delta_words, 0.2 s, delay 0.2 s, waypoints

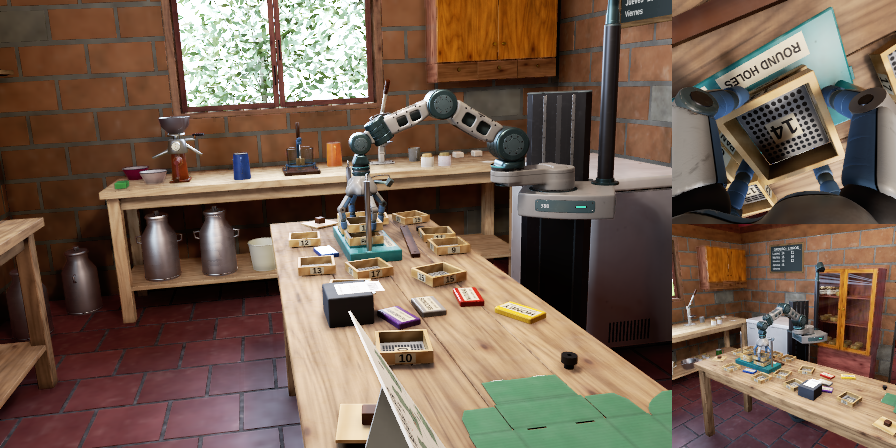R 67 455 1991, 0 100 0, -89 0 -45, 115, tips 0 -66 157, 67 0 158, 0 68 157, -67 0 158. Base. Camera 567, -1 22 97, 100 5 0

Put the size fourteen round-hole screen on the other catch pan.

R right 2 down 11 near 1 tipaway 0 close 15t500515499i476500499m500474498r526500498 B500500500
